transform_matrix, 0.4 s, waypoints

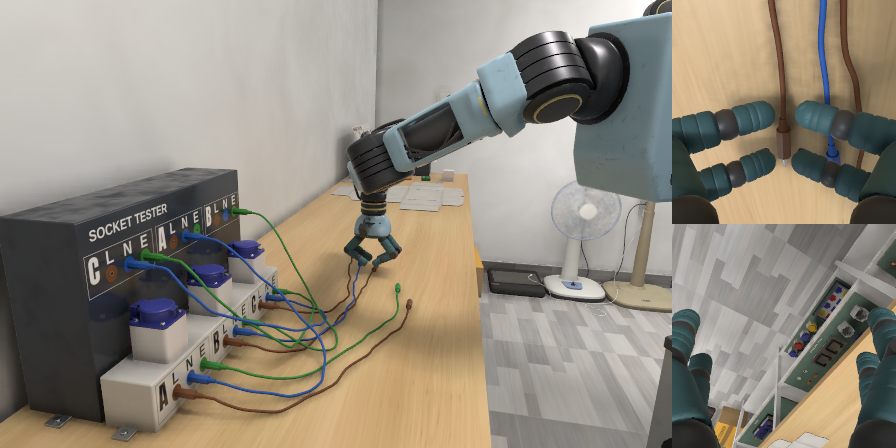R 346 -250 358, 0 0 -100, 0 100 0, 112, tips 19 -66 131, 19 66 131, -19 66 131, -19 -66 131. L 532 302 16, -2 1 -100, 59 81 -1, 11, tips 19 14 107, 19 -13 106, -19 -13 106, -19 13 106. Base. Camera -498 688 416, 93 -27 -26, -27 -96 0
right matrix: -1.000 0.000 -0.002 0.346 0.000 1.000 -0.001 -0.250 0.002 -0.001 -1.000 0.358; gripper: 0.112; thumb: 0.019 -0.066 0.131; index: 0.019 0.066 0.131; middle: -0.019 0.066 0.131; ring: -0.019 -0.066 0.131
left matrix: -0.807 0.591 -0.022 0.532 0.591 0.807 0.006 0.302 0.021 -0.009 -1.000 0.016; gripper: 0.011; thumb: 0.019 0.014 0.107; index: 0.019 -0.013 0.106; middle: -0.019 -0.013 0.106; ring: -0.019 0.013 0.106
base: 0.000 0.000 0.000

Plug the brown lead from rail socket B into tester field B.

right matrix: -1.000 0.000 -0.002 0.345 0.000 1.000 -0.001 -0.250 0.002 -0.001 -1.000 0.358
left matrix: -0.822 0.570 -0.013 0.533 0.569 0.822 0.011 0.301 0.017 0.002 -1.000 -0.011; gripper: 0.016; thumb: 0.019 0.016 0.109; index: 0.019 -0.017 0.109; middle: -0.019 -0.016 0.109; ring: -0.019 0.017 0.109
